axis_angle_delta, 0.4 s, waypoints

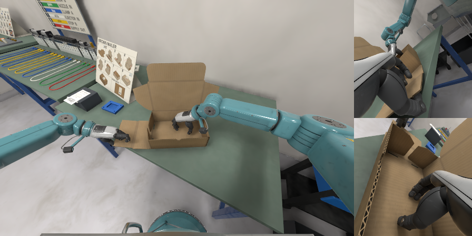R 516 -27 817, 0 0 -100, 43 90 0, 49, tips 16 12 125, 21 74 125, 4 77 125. L 439 242 819, 1 -44 -90, -4 90 -44, 21, tips 16 -22 107, 17 -72 107, 6 -44 75. Base. Head 0 49. Camera 167 0 1301, 66 0 -75, 0 -100 0

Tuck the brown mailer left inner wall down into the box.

right position: -0.1 -0.2 -1.7; rotation: 0.75 0.66 -0.02 0.2; gripper: 4.9; thumb: 0.0 0.3 0.0; index: 0.0 0.4 0.0; middle: 0.0 0.2 0.1
left position: 4.2 -2.0 2.1; rotation: 1.00 0.04 -0.01 13.9; gripper: 2.2; thumb: 0.0 0.1 -0.1; index: 0.0 0.0 0.0; middle: 0.0 0.0 0.1
base: 0.0 0.0 0.0
